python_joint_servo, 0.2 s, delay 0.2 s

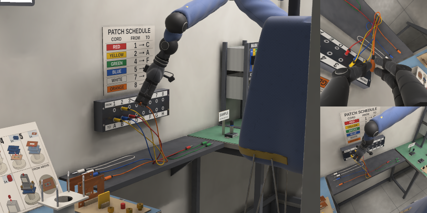R joints 123 23 -114 124 -61 -8 62, 704 20 1118, 43 14 -89, -58 80 -15, 5, tips 0 -16 176, 15 11 177, -15 11 177. Torso joints 724. Base. Camera -635 1636 1481, 60 -78 -18, -79 -61 0
arm.servo_j([2.144, 0.398, -1.991, 2.173, -1.057, -0.140, 1.085])
arm.gripper.move(0.005)
arm.move_thumb(0.000, -0.016, 0.176)
arm.move_index(0.015, 0.011, 0.177)
arm.move_middle(-0.015, 0.011, 0.177)
torso.move(0.724)
base.move(0.000, 0.000, 0.000)

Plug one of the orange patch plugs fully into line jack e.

arm.servo_j([2.165, 0.532, -2.026, 2.136, -1.111, 0.001, 1.198])
arm.gripper.move(0.000)
arm.move_thumb(0.000, 0.013, 0.160)
arm.move_index(0.015, -0.012, 0.166)
arm.move_middle(-0.015, -0.011, 0.167)
